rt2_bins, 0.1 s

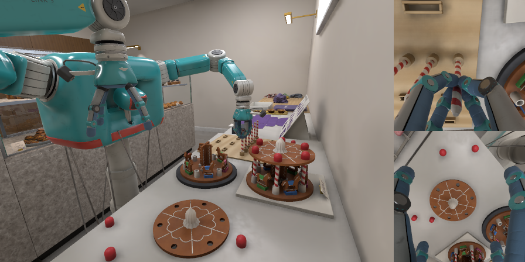R 334 -246 1136, 0 -1 -100, 0 100 -1, 126, tips 0 -73 123, 72 0 123, 0 72 123, -72 0 123. L 459 308 956, 0 0 -100, 64 -76 0, 4, tips 0 6 123, 10 0 123, 0 -11 123, -7 0 123. Base. Camera 671 -536 1224, -45 85 -27, 89 45 -5

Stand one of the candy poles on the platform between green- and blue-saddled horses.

0 128 128 128 128 128 128 0 128 128 128 128 128 128 128 128 128 128 128 128 129 124 139 128 128 128 255 128 128 128 128 128 128 128 128 128 128 128 128 128 128 128
